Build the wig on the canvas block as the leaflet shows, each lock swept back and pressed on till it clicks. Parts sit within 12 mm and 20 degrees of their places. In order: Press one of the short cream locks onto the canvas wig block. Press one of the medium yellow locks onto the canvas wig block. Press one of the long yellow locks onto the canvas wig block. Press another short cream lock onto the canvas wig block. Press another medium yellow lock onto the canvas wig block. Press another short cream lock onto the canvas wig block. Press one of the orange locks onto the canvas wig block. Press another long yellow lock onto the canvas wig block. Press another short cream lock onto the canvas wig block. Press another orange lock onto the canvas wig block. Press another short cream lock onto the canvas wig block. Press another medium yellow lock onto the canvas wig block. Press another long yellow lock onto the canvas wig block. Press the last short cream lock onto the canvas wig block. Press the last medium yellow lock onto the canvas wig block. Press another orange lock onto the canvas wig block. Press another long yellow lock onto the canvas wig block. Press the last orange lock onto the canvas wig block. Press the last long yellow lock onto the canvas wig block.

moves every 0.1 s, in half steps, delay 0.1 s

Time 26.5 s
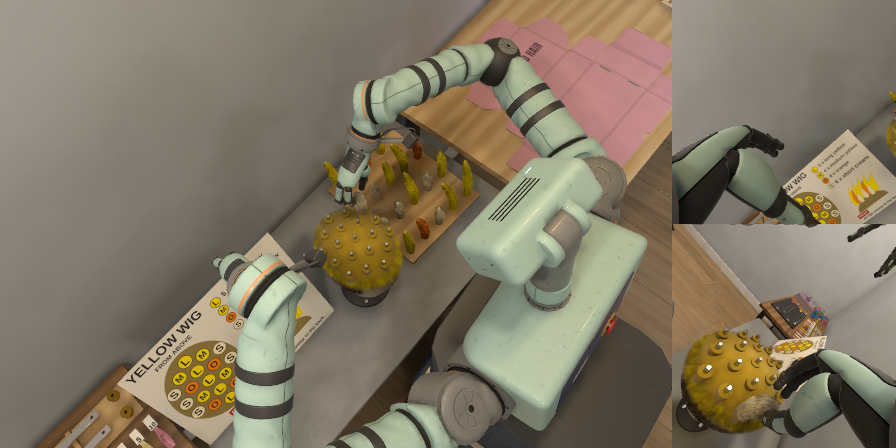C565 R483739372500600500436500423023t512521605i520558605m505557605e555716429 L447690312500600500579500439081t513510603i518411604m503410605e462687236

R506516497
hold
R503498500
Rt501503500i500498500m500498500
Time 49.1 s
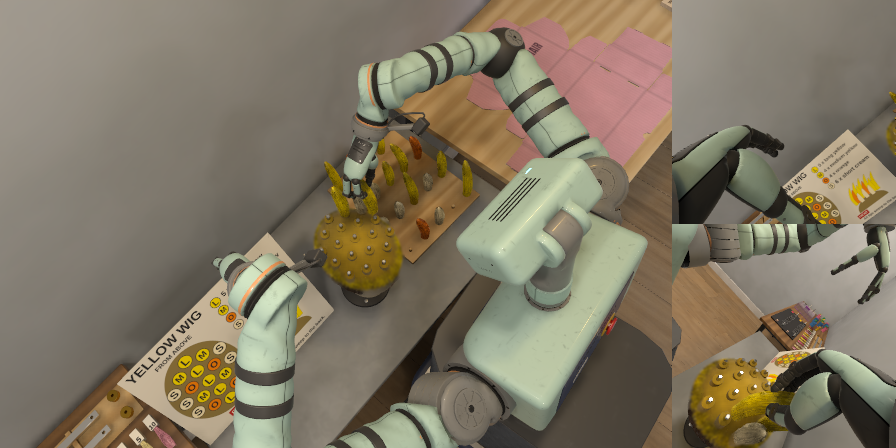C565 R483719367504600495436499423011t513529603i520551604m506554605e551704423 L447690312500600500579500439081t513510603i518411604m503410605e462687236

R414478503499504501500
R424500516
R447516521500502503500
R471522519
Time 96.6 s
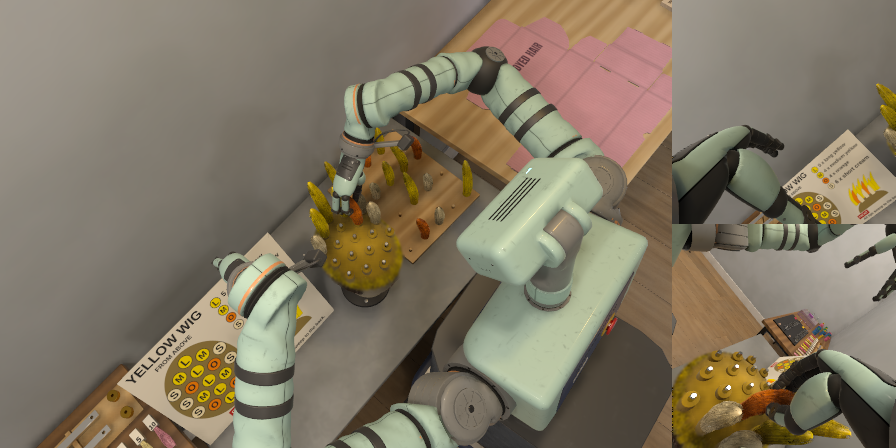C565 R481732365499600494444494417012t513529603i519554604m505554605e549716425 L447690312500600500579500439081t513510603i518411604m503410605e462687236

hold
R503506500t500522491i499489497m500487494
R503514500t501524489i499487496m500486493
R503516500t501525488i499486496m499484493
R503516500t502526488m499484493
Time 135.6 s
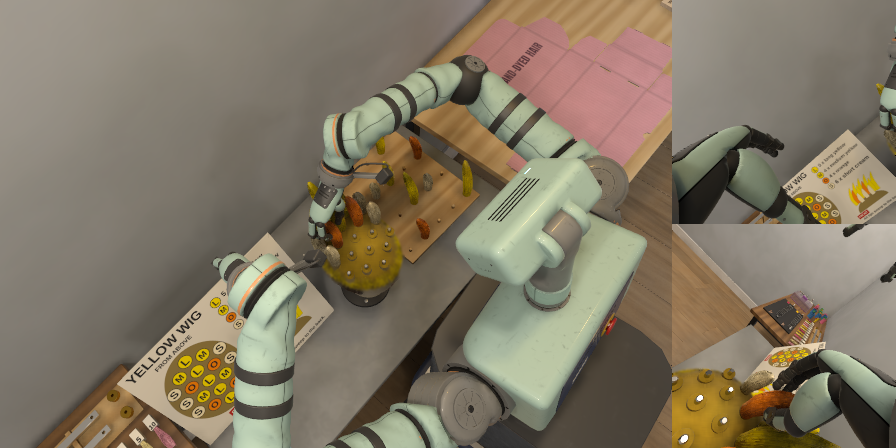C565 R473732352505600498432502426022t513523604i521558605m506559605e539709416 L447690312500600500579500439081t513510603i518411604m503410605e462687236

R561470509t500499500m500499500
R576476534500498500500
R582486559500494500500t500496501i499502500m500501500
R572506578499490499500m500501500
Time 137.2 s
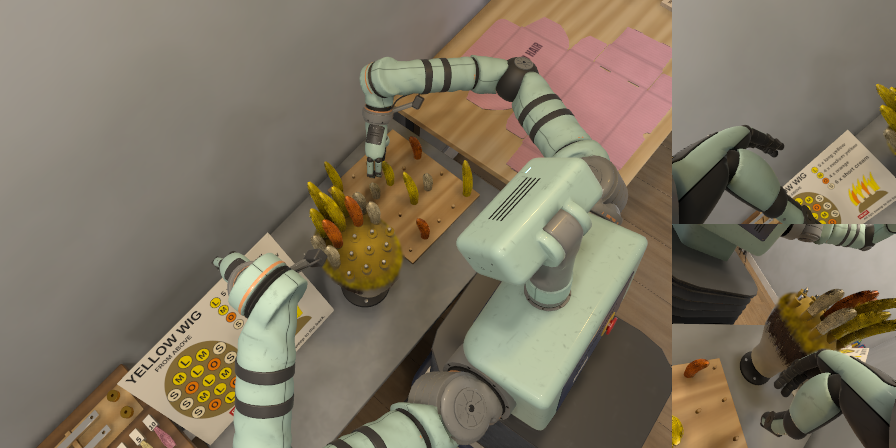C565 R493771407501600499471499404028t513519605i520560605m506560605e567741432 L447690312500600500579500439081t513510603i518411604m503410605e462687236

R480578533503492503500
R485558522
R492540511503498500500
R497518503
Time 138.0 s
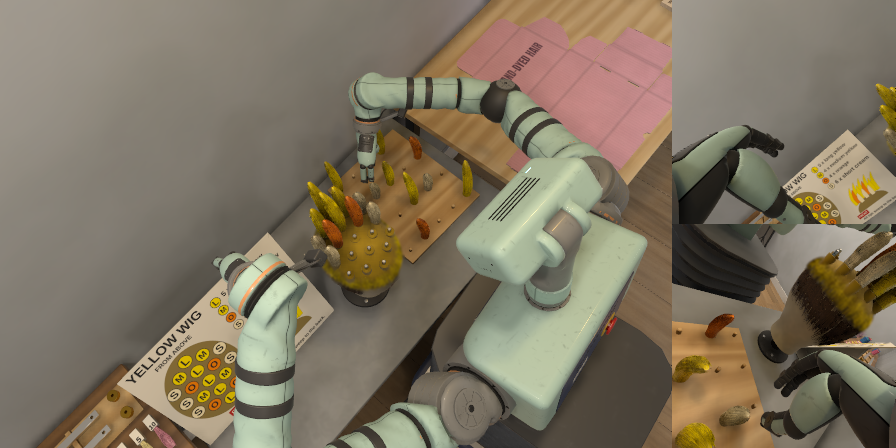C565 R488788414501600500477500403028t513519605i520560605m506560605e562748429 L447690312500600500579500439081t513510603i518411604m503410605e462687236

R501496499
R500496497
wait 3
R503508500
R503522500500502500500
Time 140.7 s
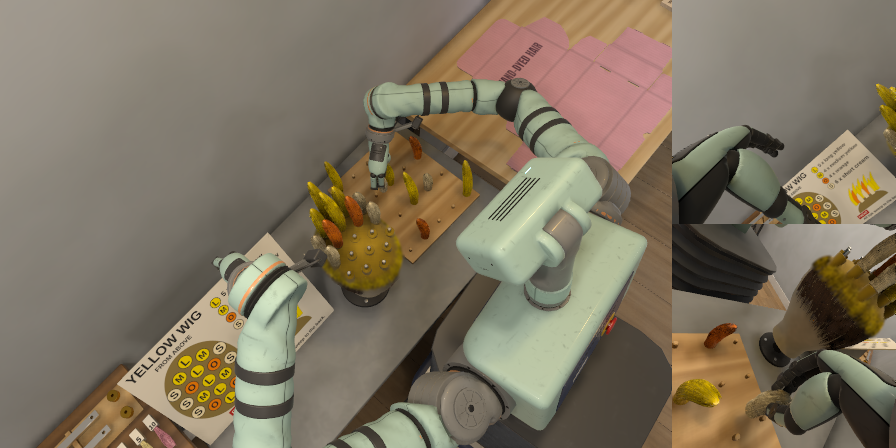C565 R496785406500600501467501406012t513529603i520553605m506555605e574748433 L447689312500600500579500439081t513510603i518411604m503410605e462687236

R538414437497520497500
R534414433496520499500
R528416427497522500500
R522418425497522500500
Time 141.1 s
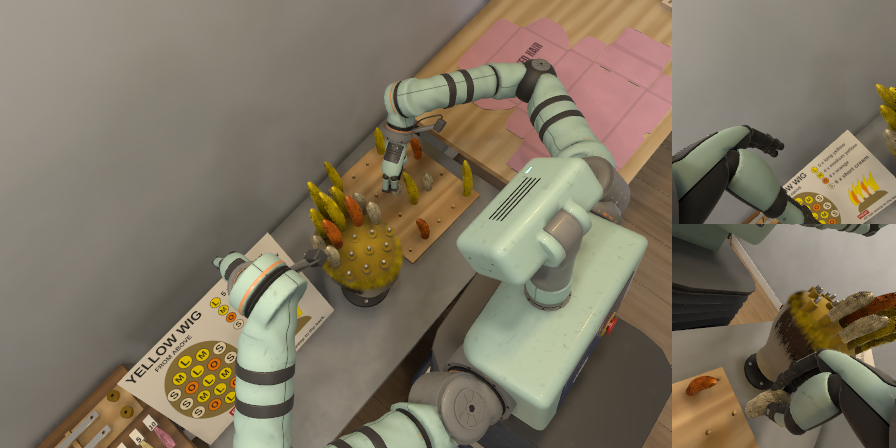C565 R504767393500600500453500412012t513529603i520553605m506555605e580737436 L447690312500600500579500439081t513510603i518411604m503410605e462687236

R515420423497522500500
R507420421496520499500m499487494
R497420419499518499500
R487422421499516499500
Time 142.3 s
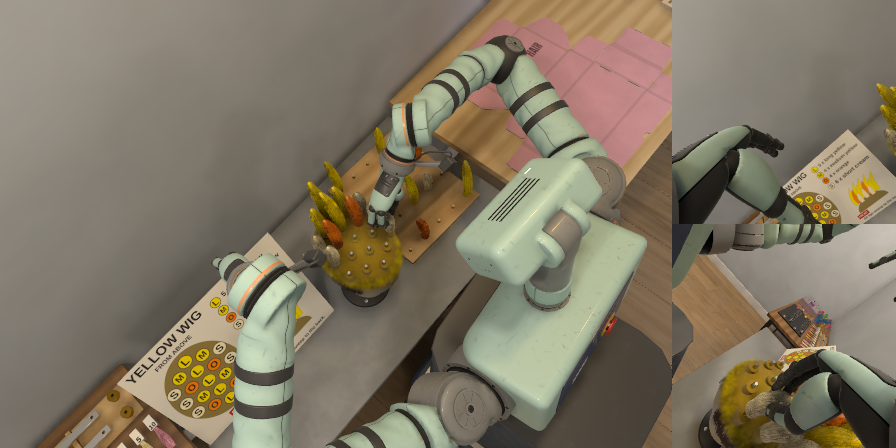C565 R498736359501600498435499424012t513529603i520552605m506555605e558715430 L447690312500600500579500439081t513510603i518411604m503410605e462687236

hold
hold
R504500501499502510500
R506504503496502516500
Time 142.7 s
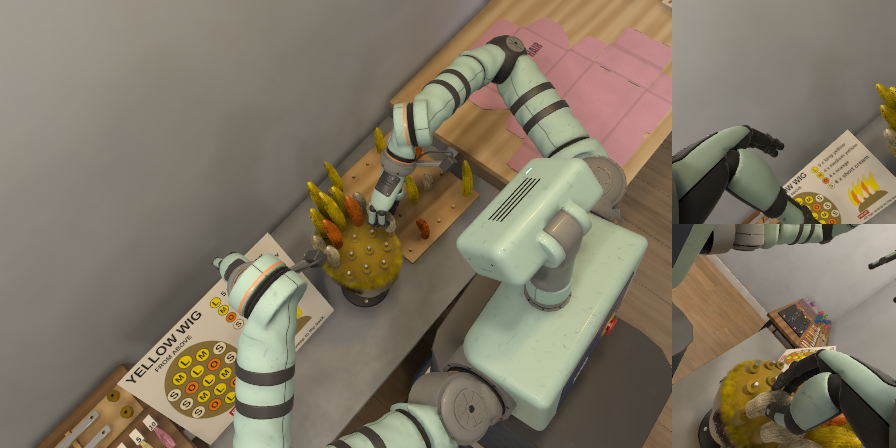C565 R498736359500600498435499424012t513529603i520552605m506555605e559716430 L447690312500600500579500439081t513510603i518411604m503410605e462687236

R506508503497500511500
R503510500
R501510499
R501510499
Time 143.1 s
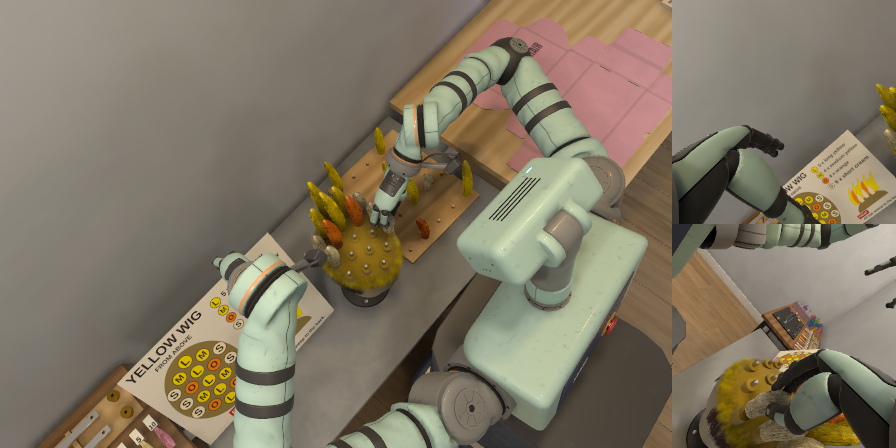C565 R498739360493600497435493425012t513529603i520552605m506555605e561720431 L447689312500600500579500439081t513510603i518411604m503410605e462687236

R503506500i498491497m498486493
hold
hold
R501498499
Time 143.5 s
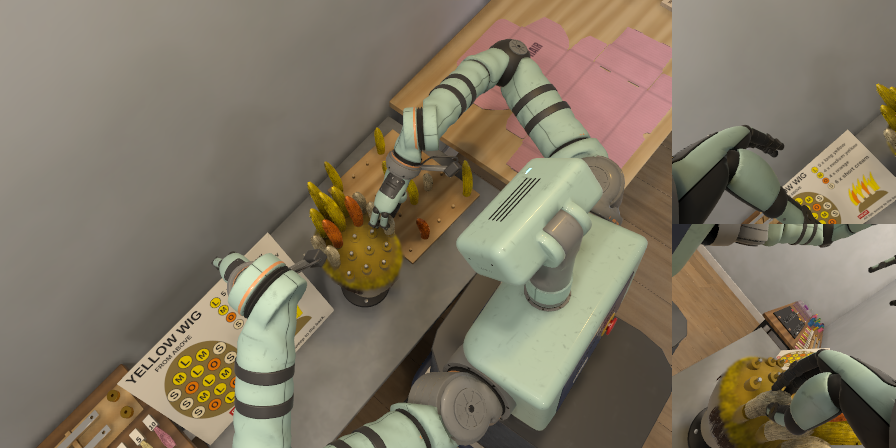C565 R498740360493600497435493424012t513529603i520553605m504554605e561720432 L447690312500600500579500439081t513510603i518411604m503410605e462687236

hold
R501506499t502520492
R503514500
R503516500
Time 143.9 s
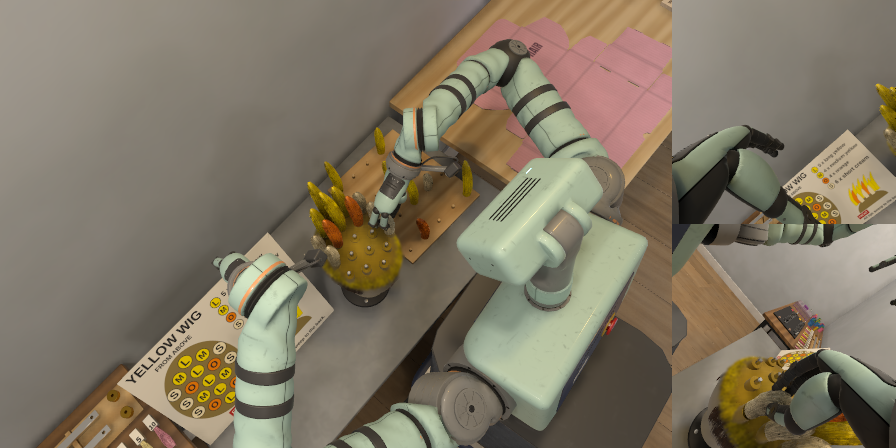C565 R498741360493600497435493425012t514529603i520553605m504553604e561721432 L447689312500600500579500439081t513510603i518411604m503410605e462687236

R501522499
R500528500t502521491i498489496m501489496
R501532501
R500530500
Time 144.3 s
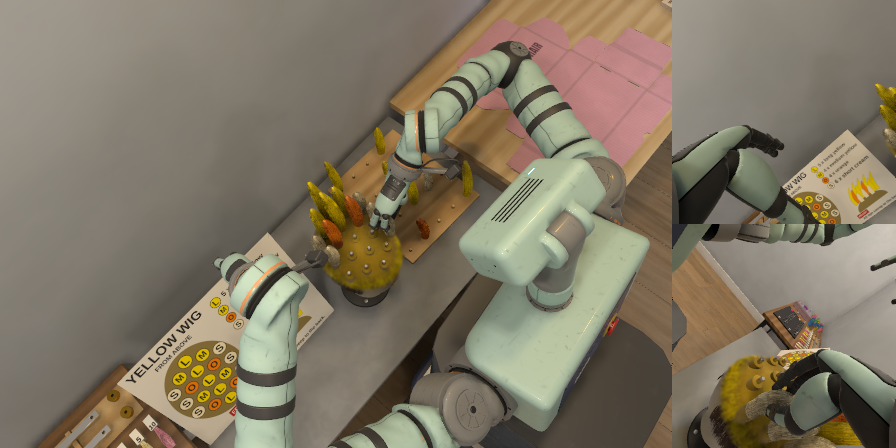C565 R498742360492600496435492425012t513529603i520553604m504554604e561722432 L448689312500600500579500439081t513510603i518411604m503410605e462687236

hold
hold
R500510500
R500492500
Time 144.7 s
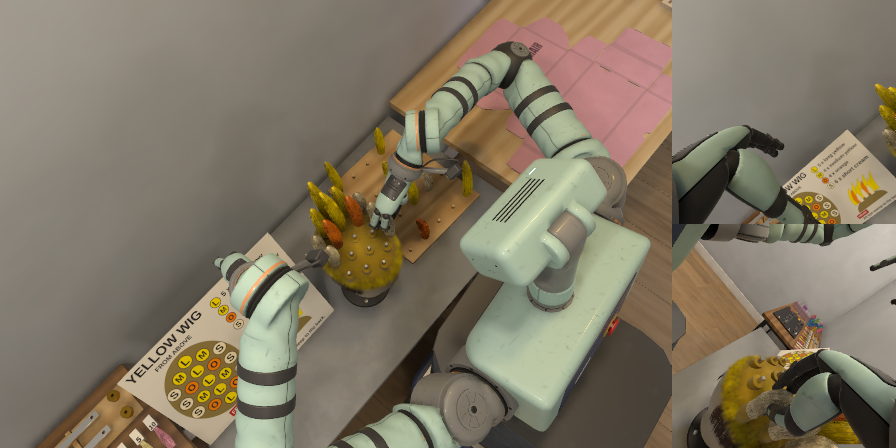C565 R498742360492600496435492425012t512529603i519553604m504554605e561722432 L447690312500600500579500439081t513510603i518411604m503410605e461687236

R500492500t503520493i499489497
R501494499
hold
hold
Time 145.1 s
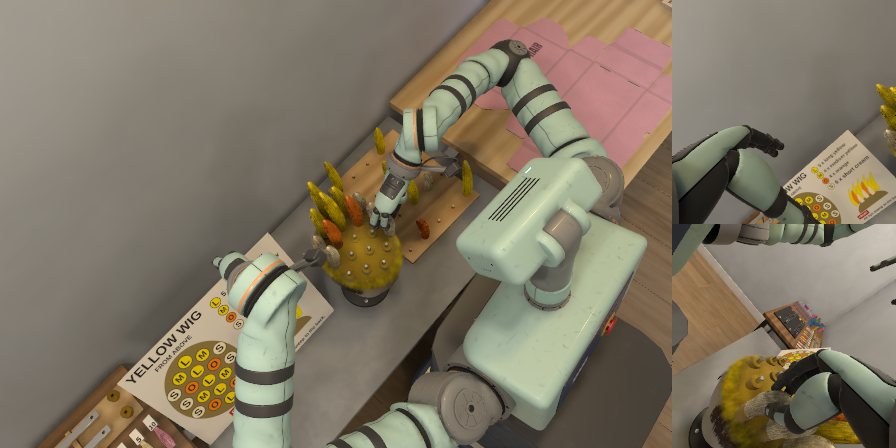C565 R498741360493600497435493425012t514529604i520552605m504554605e561721432 L447689312500600500579500439081t513510603i518411604m503410605e462687236

R501494499
R501492499
hold
Rt500522490i498489496m500488495
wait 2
Rt500512496i499495499m500494498
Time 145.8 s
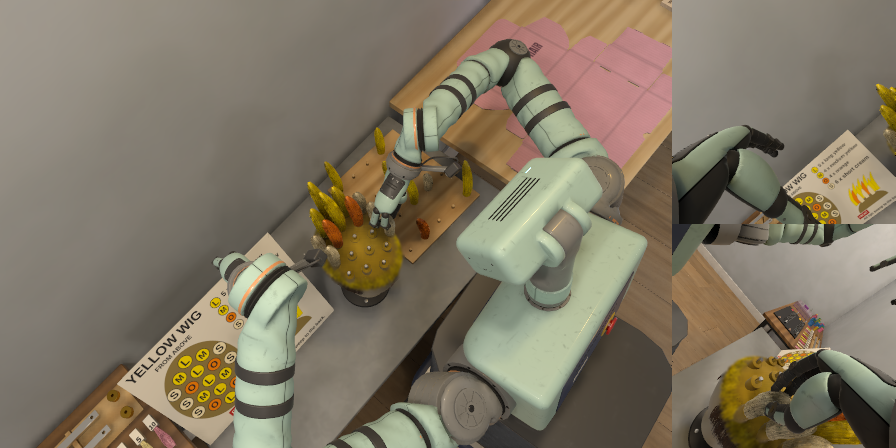C565 R498741360493600497435493425011t514528604i520551605m504553605e561720432 L447689312500600500579500439081t513510603i518411604m503410605e462687236

Rt501500500i500501500m500500499
Rt500499500i500501500m500501500
Rt500499500i500502500m500502500
Rt500498500i500502500m500503500
Rm500502500
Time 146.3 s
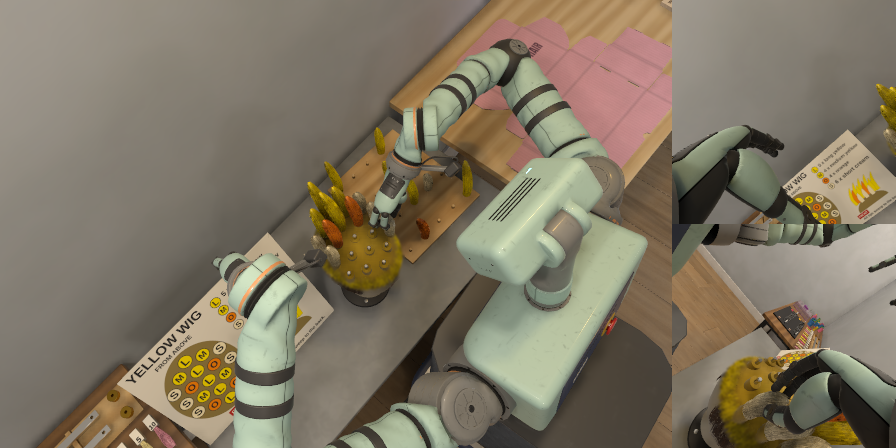C565 R498740360493600497435493425016t514526604i521554605m504555605e561720432 L447689312500600500579500439081t513510603i518411604m503410605e462687236

Rm500500499
Rm500499500
R501490501t499497500i500502500m501501500
R502478504t499496500i500503500m501502500
R505470515m501502500
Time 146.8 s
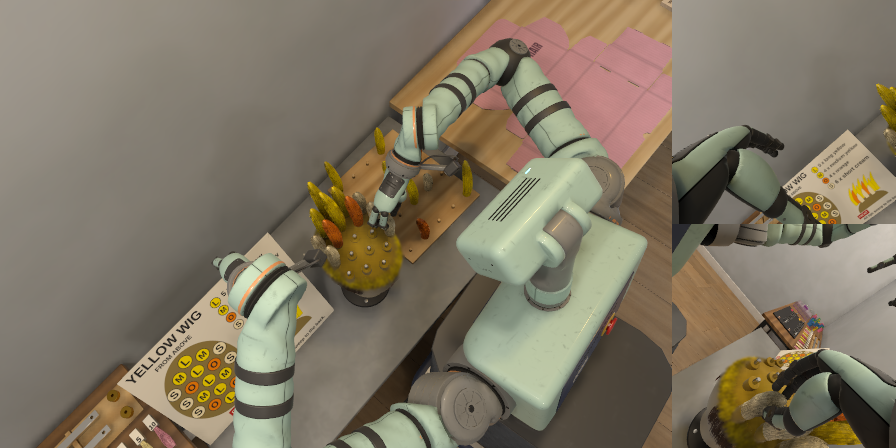C565 R498738360493600497435493425021t514523604i521556605m505556605e561719432 L447690312500600500579500439081t513510603i518411604m503410605e462687236

R509466534t499498500i499502500
R513478556500502500500
R514502577
R515522592500506500500t499498500i500502500m500502500
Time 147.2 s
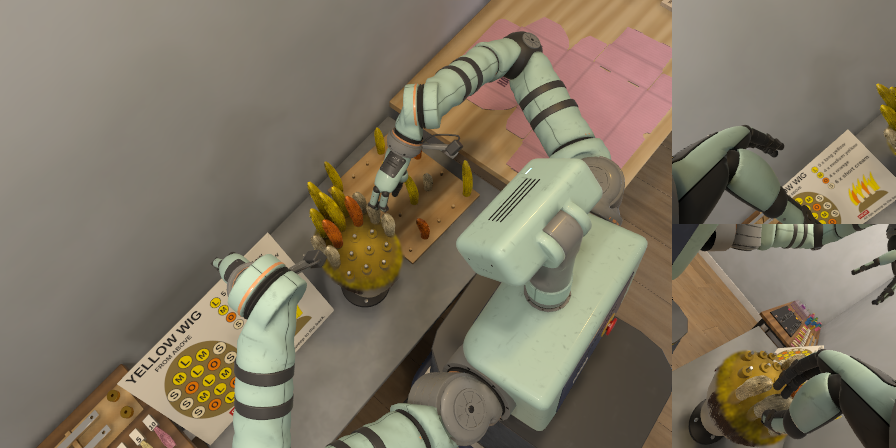C565 R499735372493600497434493425024t513521604i520558605m505557605e569719434 L447690311500600500579500439081t513510603i518411604m503410605e462687236

R511534596501510499500
R508542593500514497500
R503546589500516497500
R502548588503518497500
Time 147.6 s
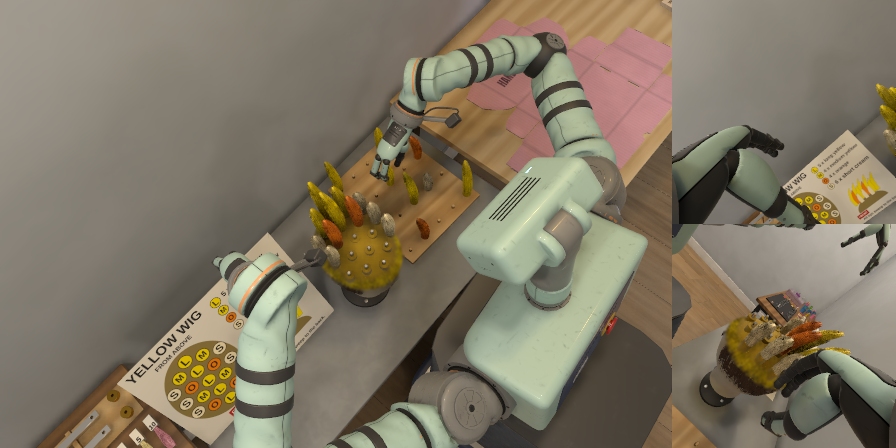C565 R500744393494600496427493432027t513520604i520559605m505559605e582725437 L447690312500600500579500439081t513510603i518411604m503410605e462687236

R500550586503518497500
R498552586503520497500
R496552585503522497500
R495552584501522496500
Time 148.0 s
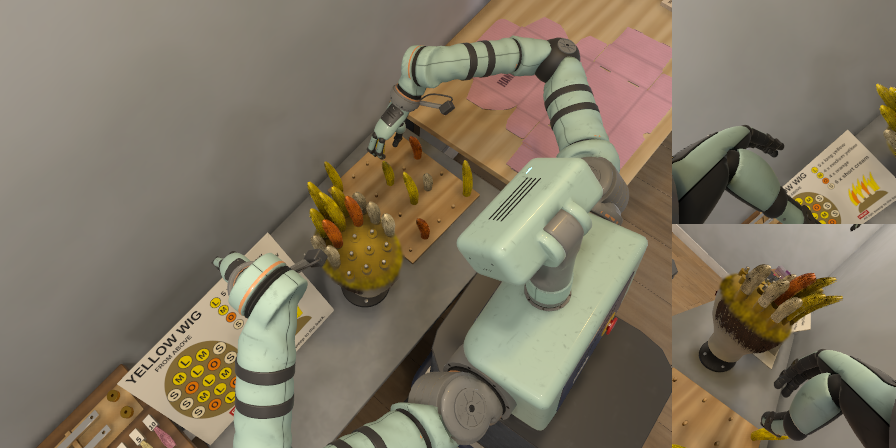C565 R499756412496600498418496444027t512520604i520560605m505559605e589730438 L447689312500600500579500439081t513510603i518411604m503410605e462687236

R493554582501520496500
R490556582503520497500
R489556581503520497500
R489556578501518499500
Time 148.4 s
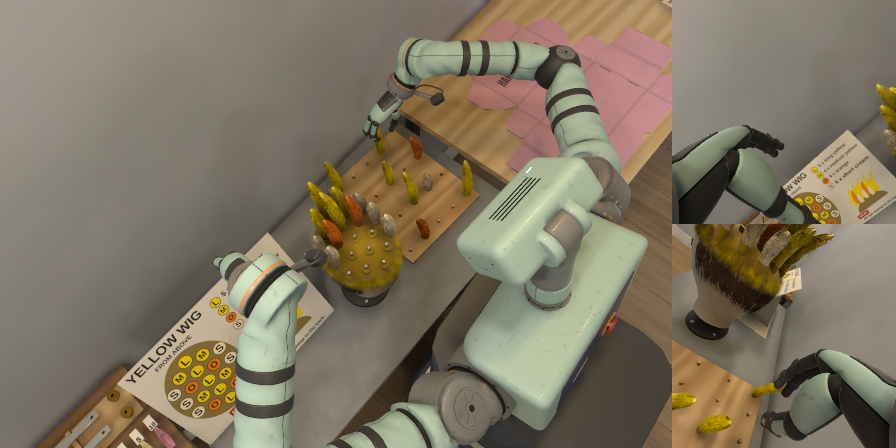C565 R497769431499600499410499457027t512520604i520560605m505559605e589736437 L447689312500600500579500439081t513510603i518411604m503410605e462687236

R488558579503516500500
R487558574504514498500
R487554563501512499500
R488544547
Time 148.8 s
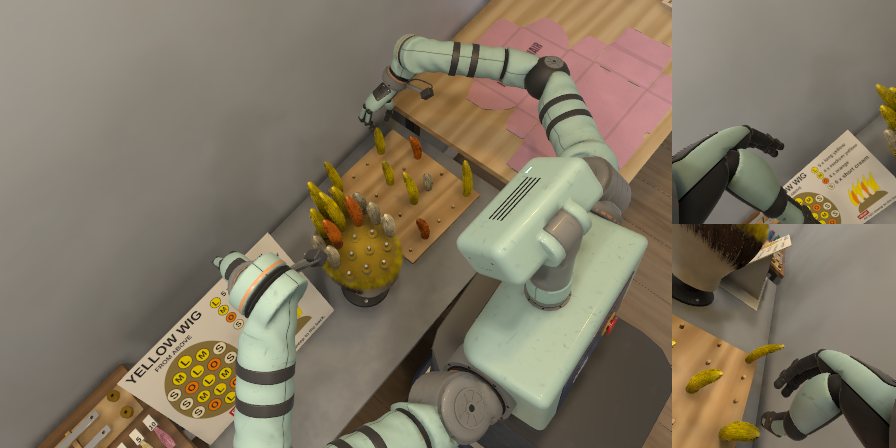C565 R494782447501600499406500466027t512520604i520560605m505559605e584743436 L447689312500600500579500439081t513510603i518411604m503410605e462687236

R492532528
R496518513503502500500
R500506503
hold
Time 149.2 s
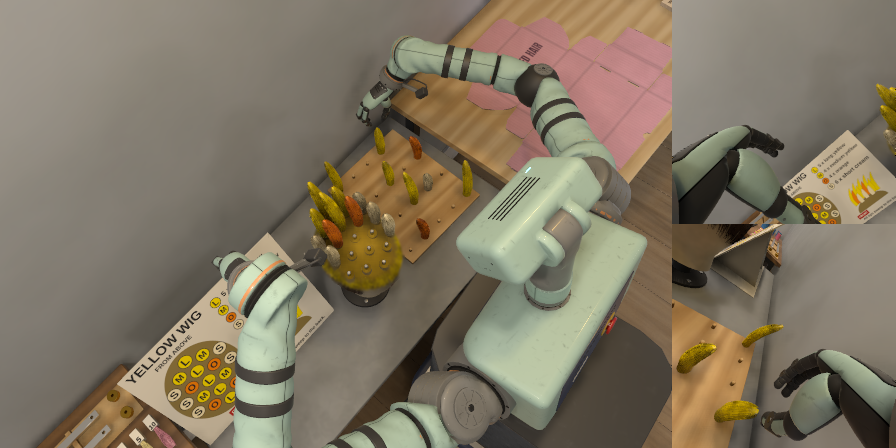C565 R493788452501600500405501468027t512520604i520560605m505559605e581745435 L447689312500600500579500439081t513510603i518411604m503410605e462687236

hold
hold
R501510499
R501528499
R504548496
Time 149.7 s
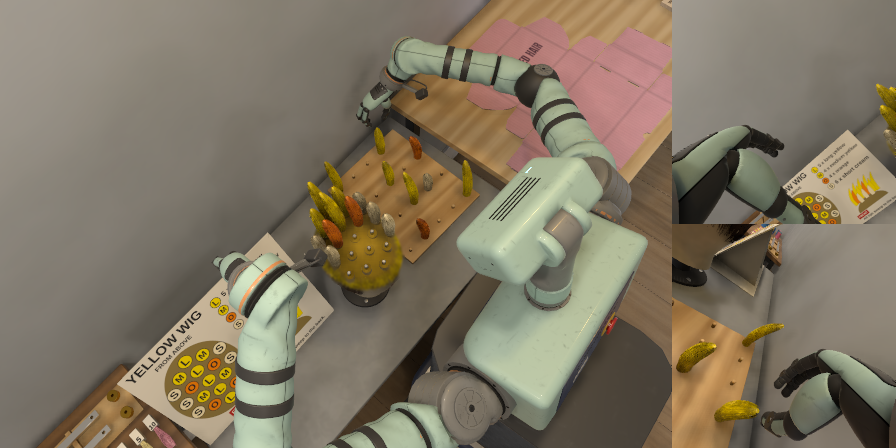C565 R493790452501600500405501468027t512520604i520560605m505559605e581747435 L447690312500600500579500439081t513510603i518411604m503410605e462687236

R504560493t500502500i500498500m500498500
R505558489t500503500i500499500m500499500
R505542486t501510498i500496499m500496499
R504520490t501500500i500499500m500500501
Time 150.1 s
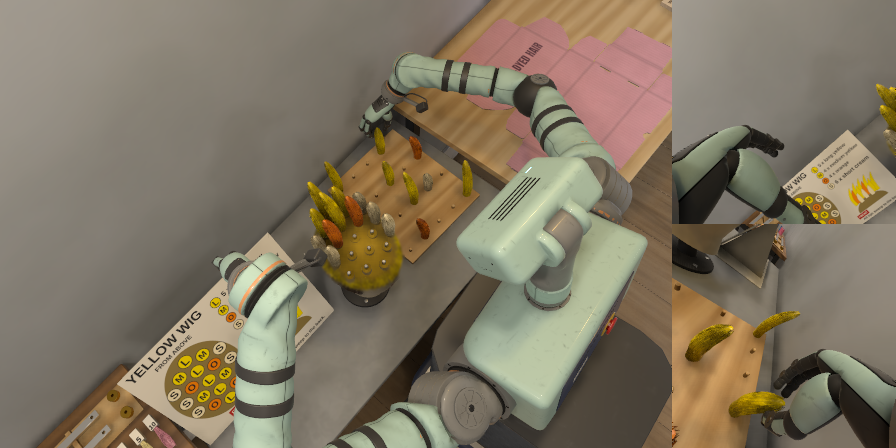C565 R493803450501600500405501468024t513522604i520558605m505558605e582753433 L447690312500600500579500439081t513510603i518411604m503410605e462687236

Rt501507498i500496499m500496499
Rt500497501i500501501m500499501
R501496499t500501500i500500501m500498499
Rt500509498i499496499m500495498
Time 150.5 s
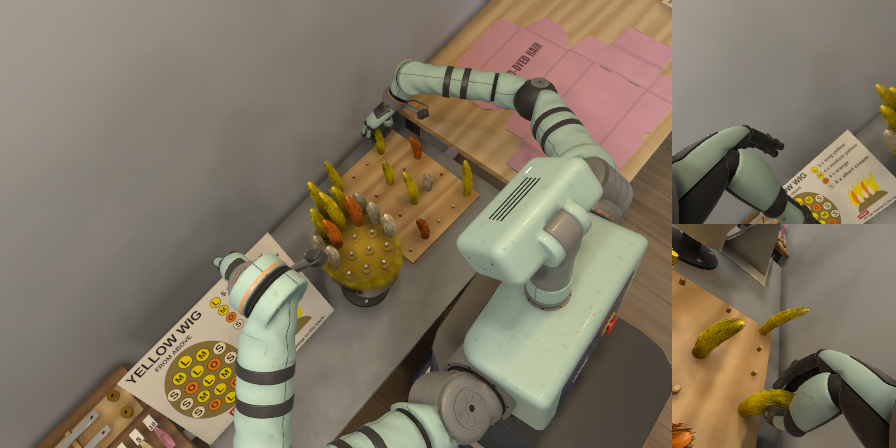C565 R494804449501600500405501468019t513525604i520556605m505556605e582754432 L447689312500600500579500439081t513510603i518411604m503410605e462687236

Rt502520493i499490497m500490496
Rt502520492i499490497m500490496
R501494499m499489496
R503482497t501518493i498491497
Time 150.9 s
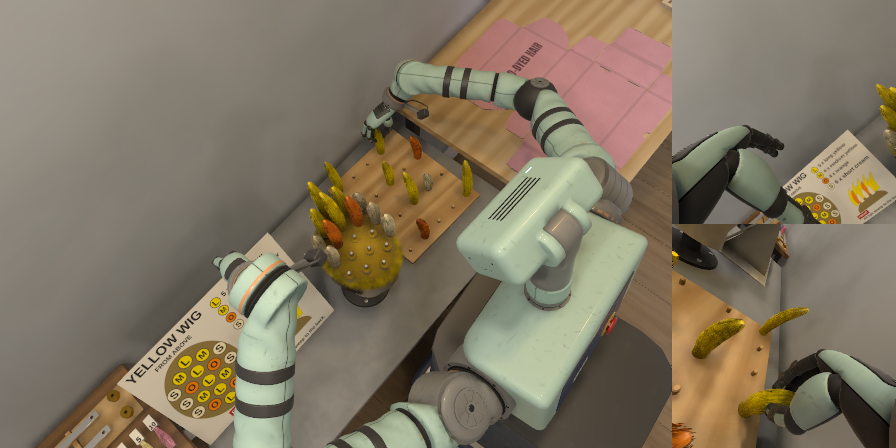C565 R494804449501600500405501468013t514529603i520554605m506554604e582754433 L447690312500600500579500439081t513510603i518411604m503410605e462687236

R503466494i498490497m499488496
R504444487t501518493i499489497
R507426479
R506412467500496500500
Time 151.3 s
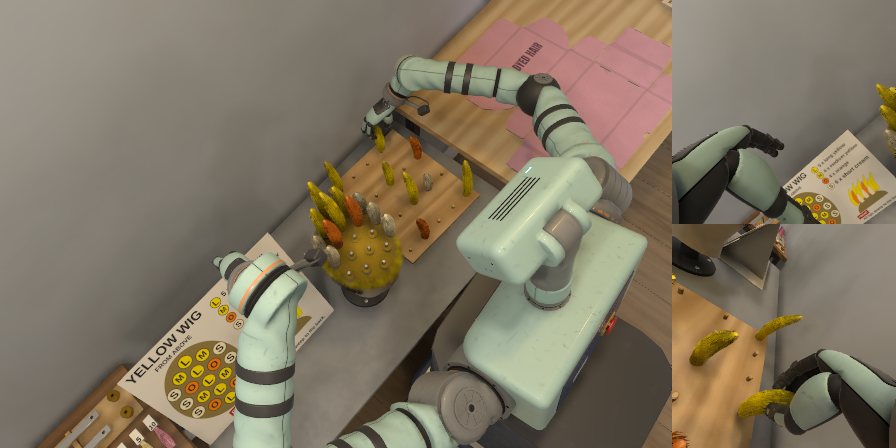C565 R494796448501600500405501468012t514529603i520553605m504553605e585748435 L447690312500600500579500439081t513510603i518411604m503410605e462687236

R508406457499492501500
R509406450497490500500
R509406445499490499500
R507408440499488499500
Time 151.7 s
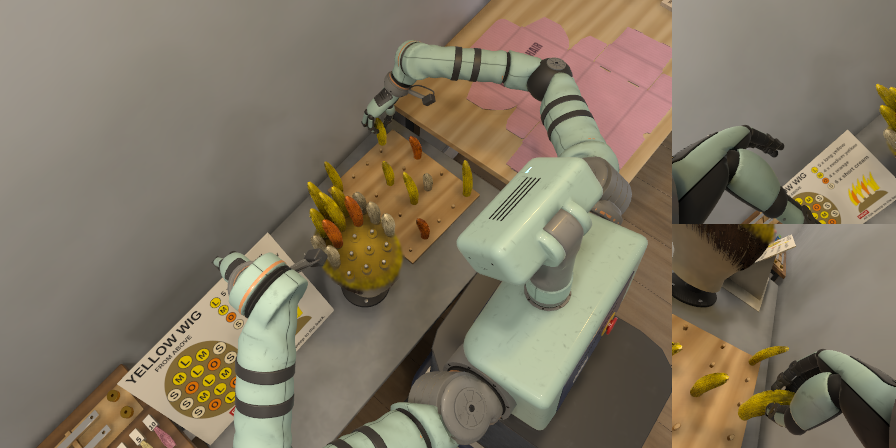C565 R496776438500600500407500463011t513529603i521552605m504553605e588739437 L447689312500600500579500439081t513510603i518411604m503410605e462687236

R507412438497484500500
R506414436497484500500
R506416433499484499500
R506418431497482497500
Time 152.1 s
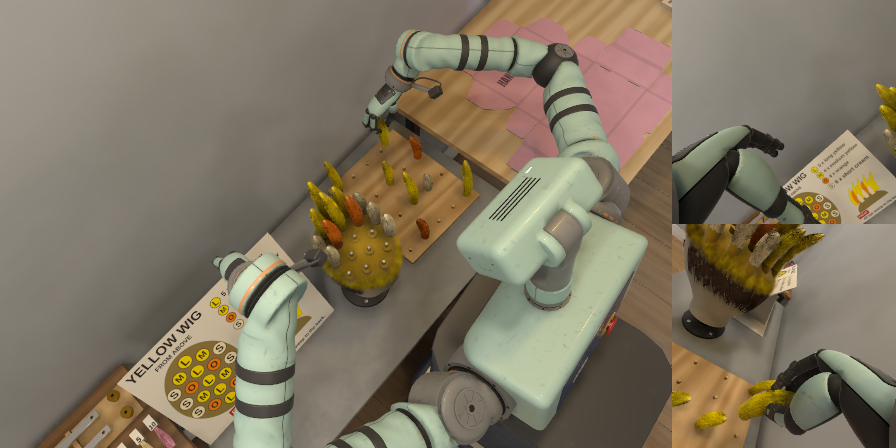C565 R497757425500600499412500453011t513529603i521552605m504553605e587730438 L447690312500600500579500439081t513510603i518411604m503410605e462687236

R504420426496482499500
R501422424497482500500
R500424422497482500500
R498428421497484500500
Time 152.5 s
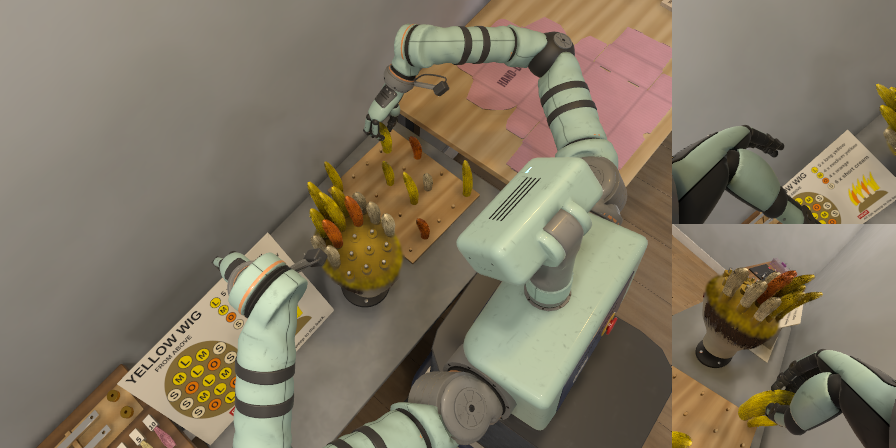C565 R498741409501600499419500442011t513529603i521552605m504553605e581721437 L447690312500600500579500439081t513510603i518411604m503410605e462687236

R495432418497484500500
R494436417499484499500
R492440412499484499500t502519492i498492497m500488494
R488446408497486500500
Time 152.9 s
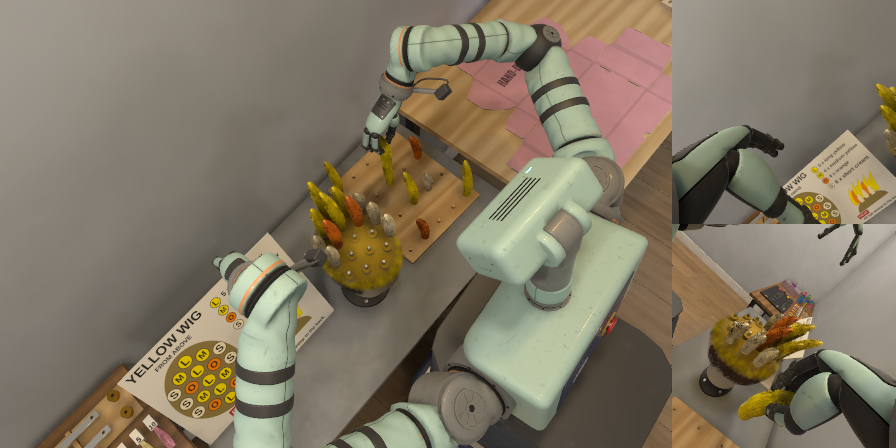C565 R497726391503600498427500432011t513529603i521552605m504553605e570713434 L447690312500600500579500439081t513510603i518411604m503410605e462687236

R485456406497486500500
R478470404497488500500
R472486404497492500500
R473514419499494501500
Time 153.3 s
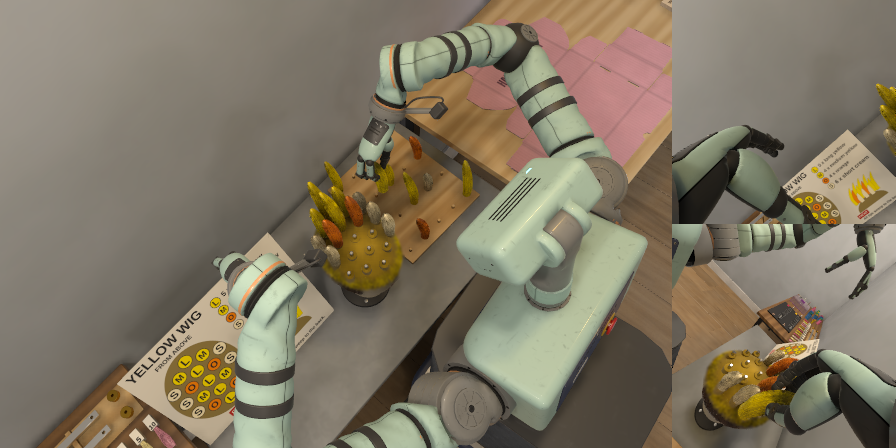C565 R493718370503600497433500425011t513529603i520552604m504553605e556707427 L447690312500600500579500439081t513510603i518411604m503410605e462687236

R475536437
R484542465
R494536486
R501520496
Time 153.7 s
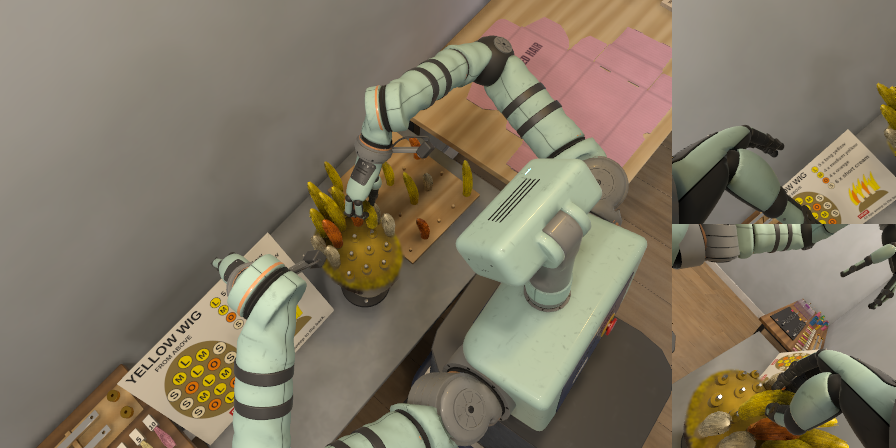C565 R488726358503600497435500424011t514529603i520552604m504553605e550710424 L447690311500600500579500439081t513510603i518411604m503410605e462687236

hold
hold
R503498500
hold
hold
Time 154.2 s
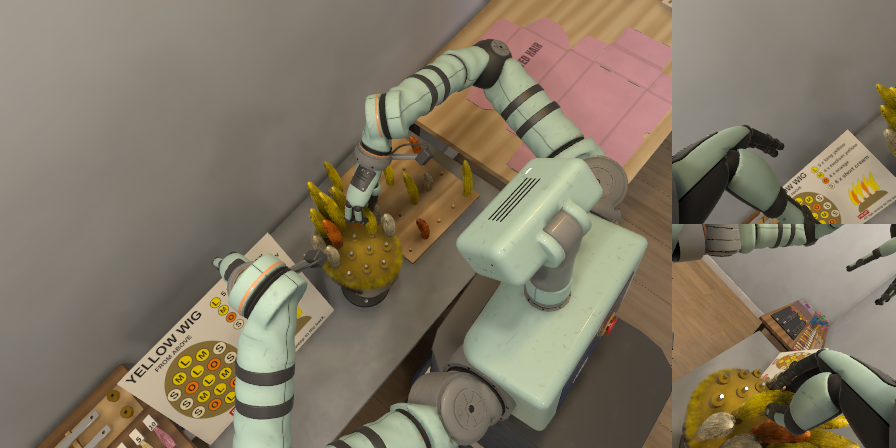C565 R488728358503600496435499424011t514529603i520552604m504553605e550711424 L447690312500600500579500439081t513510603i518411604m503410605e462687236

R504498501
hold
R504498501
hold
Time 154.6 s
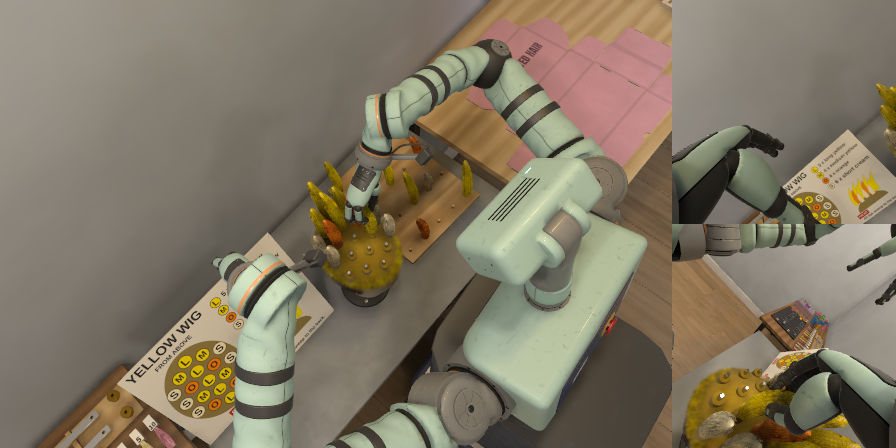C565 R488728358503600496435499424011t514529603i520552604m504553605e550711425 L447690312500600500579500439081t513510603i518411604m503410605e462687236

hold
R501500501494504500500
R503504503490506502500
R504508501
R504508501499502501500
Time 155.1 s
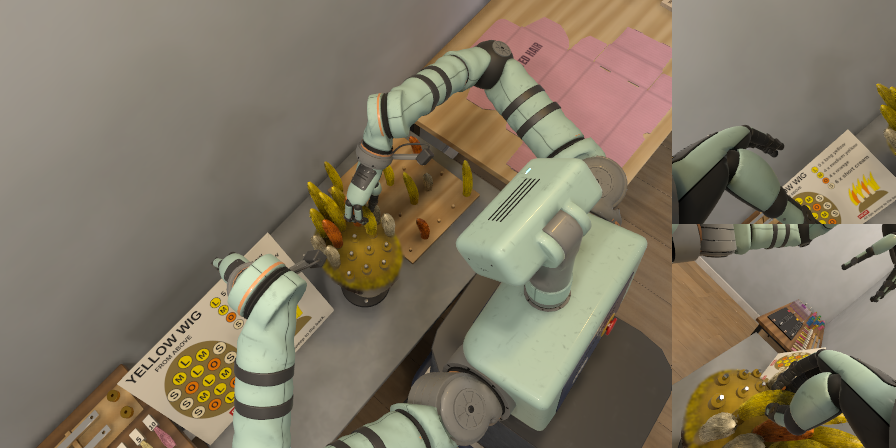C565 R488730358502600492433496426011t514529603i520552604m504553605e551714426 L447690312500600500579500439081t513510603i518411604m503410605e462687236

R503510500
R503510500
hold
R503500500
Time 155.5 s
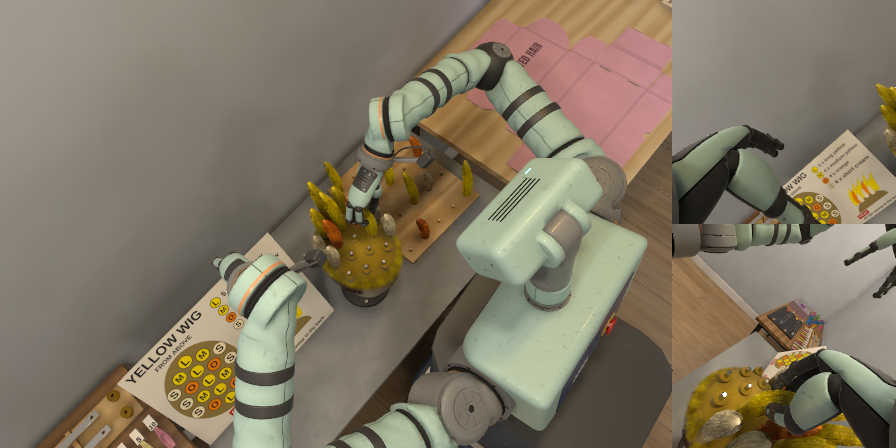C565 R488732358502600492432495426011t514529603i520552604m504553605e552715426 L447690312500600500579500439081t513510603i518411604m503410605e462687236

hold
hold
R503504500t502523490i498490496m500486492
R503512500t502525489i497488496m500485492
R503516500t502527488i497487496m500483492
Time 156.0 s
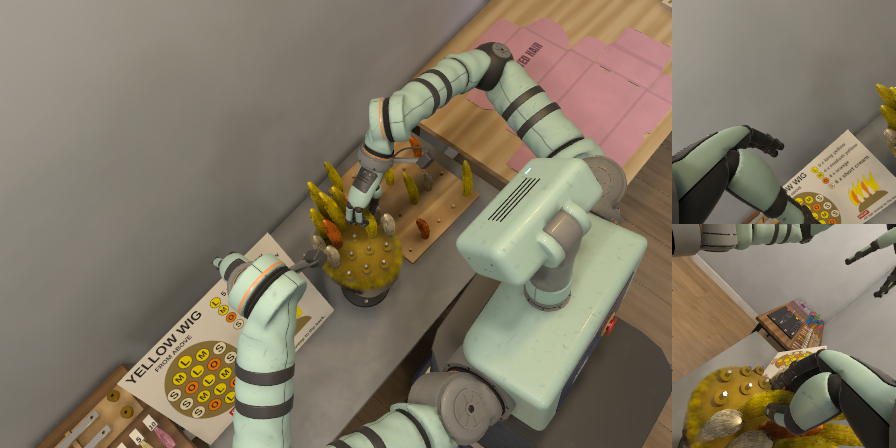C565 R488733358502600492432495426011t513529603i520552604m504553605e552716427 L447690312500600500579500439081t513510603i518411604m503410605e462687236

R503520500m500483492
R503526500t503528487i498487495m500485494
R503528500
R503528500
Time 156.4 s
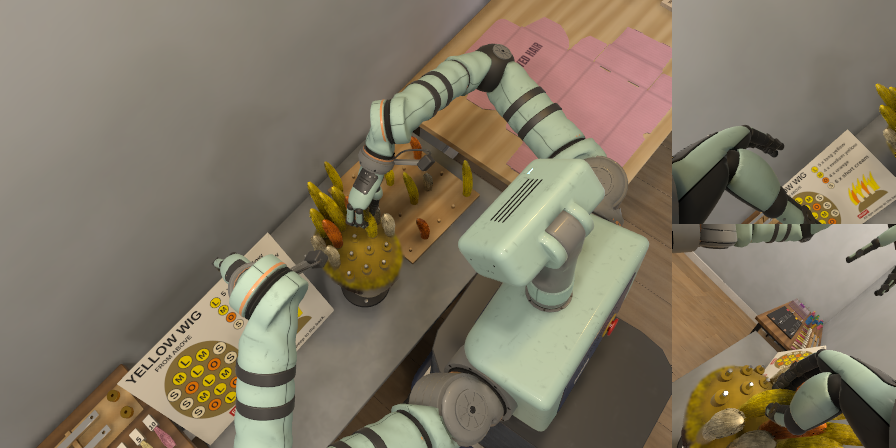C565 R488734358501600492432494427012t513529603i520553605m506554605e552717427 L447689311500600500579500439081t513510603i518411604m503410605e462687236

hold
hold
R503508500t503526489i498487496m498485494
R503492500t503525489i498488496m498486494
R503492500t503523490m499486494
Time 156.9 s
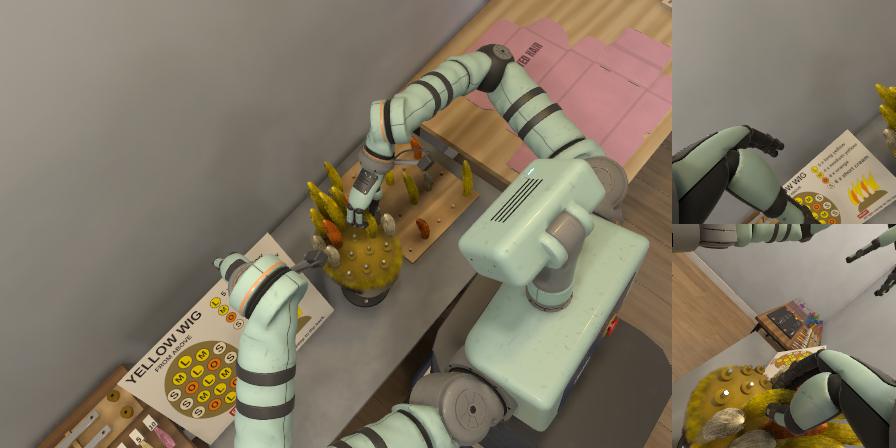C565 R488733358502600492432495426011t513529603i520553605m505554605e552716426 L447690312500600500579500439081t513510603i518411604m503410605e461688236

R503494500t503522490i498489496m500487494
hold
Rt503521491i498490496
Rt502516494i499492498m500490496
Rt501506498i500497499m500497499
